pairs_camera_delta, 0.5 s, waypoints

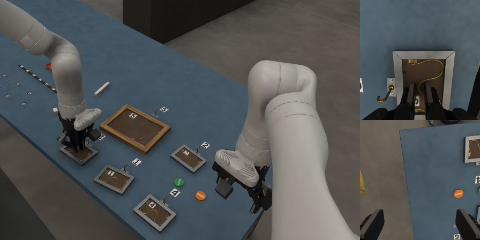R 129 169 723, -11 73 67, -72 -53 46, 85. L -320 78 1014, -11 73 67, -57 51 -64, 11. Camera 807, 11 -73 -67

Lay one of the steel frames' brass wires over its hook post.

R: position x=+0 y=+0 z=+0 | L: position x=-1 y=+1 z=+1 rotation rx=+0.0 ry=+0.1 rz=+0.0 grip=-11
